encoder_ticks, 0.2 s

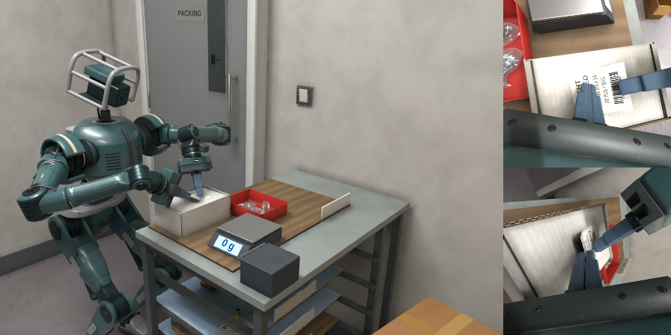R joints 80 49 -69 96 -57 59 -135, 503 -80 116, 8 84 -53, 6 53 85, 0. L joints 94 20 -77 98 -107 82 47, 513 -22 109, 44 -27 -85, -51 -86 0, 0. Torso joints 254. Base. Camera 1394 -1063 664, -51 79 -32, 84 55 2
2956,2602,1261,3140,1397,2719,515,0,3117,2274,1171,3164,829,2983,2587,0,254,0,0,2048

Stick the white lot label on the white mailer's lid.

2957,2601,1261,3139,1398,2721,515,0,3114,2274,1168,3164,828,2981,2586,0,254,0,0,2048
